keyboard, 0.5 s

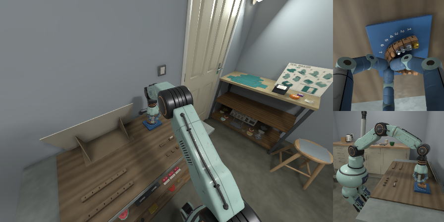R -99 588 631, 0 100 1, 0 -1 100, 3, tips 0 -10 133, 9 7 133, -7 4 132. Base. Camera 650, 0 61 79, 100 0 0

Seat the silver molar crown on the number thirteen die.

> z20 thumb 0 -11 1 index 9 6 1 middle -9 5 1
